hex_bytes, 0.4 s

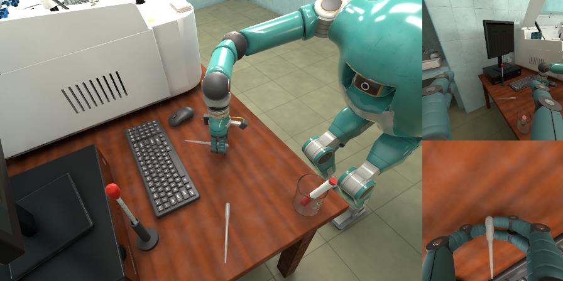R -23 581 511, 0 100 0, -26 0 -97, 8, tips 0 -18 130, 12 8 131, -12 8 131. L 346 207 188, -100 7 -5, -4 16 99, 126, tips 0 75 145, 12 -74 147, -12 -74 147. Camera 611, -8 73 68, 99 10 0

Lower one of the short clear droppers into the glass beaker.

A7297D4D37B9A6984CFFF800800800800800800800800800800800800800800800000800800800800800800800800800
